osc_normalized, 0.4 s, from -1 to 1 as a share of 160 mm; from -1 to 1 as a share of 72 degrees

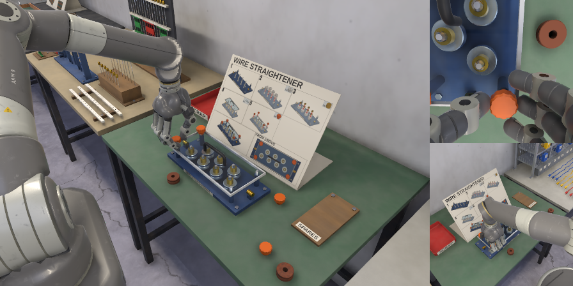R 458 422 94, 0 0 -100, -99 -14 0, 26, tips 0 -24 176, 30 16 176, 0 26 178, -30 14 176. Base. Camera 161 -420 725, 37 71 -60, 88 -48 -4

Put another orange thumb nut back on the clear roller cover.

[0.001, 0.003, 0.000, 0.000, 0.000, -0.047, 0.85, 0.000, -0.012, 0.004, 0.000, 0.000, 0.000, 0.000, 0.019, 0.004, 0.000, 0.000, 0.000, 0.000, 0.000, 0.000]
